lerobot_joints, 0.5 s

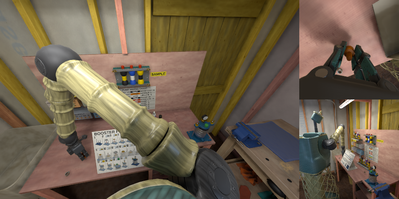R joints 120 -9 14 99 -21 -23 120, 712 -21 63, -1 -1 -100, -100 -8 1, 26. Torso joints 756. Base. Head -49 35. Camera 109 -67 821, 53 -62 -58, -76 -65 0
{"j1.pos": 119.7, "j2.pos": -9.1, "j3.pos": 14.3, "j4.pos": 99.0, "j5.pos": -21.3, "j6.pos": -22.8, "j7.pos": 120.2, "grip.pos": 23, "t1.pos": 756.4, "forward.pos": 0.0, "left.pos": 0.0, "turn_left.pos": 0.0, "pan.pos": -49.2, "tilt.pos": 35.4}

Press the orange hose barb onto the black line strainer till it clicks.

{"j1.pos": 125.8, "j2.pos": 3.5, "j3.pos": 11.5, "j4.pos": 101.1, "j5.pos": -25.2, "j6.pos": -28.4, "j7.pos": 112.0, "grip.pos": 0, "t1.pos": 757.0, "forward.pos": 0.0, "left.pos": 0.0, "turn_left.pos": 0.0, "pan.pos": -49.2, "tilt.pos": 35.4}
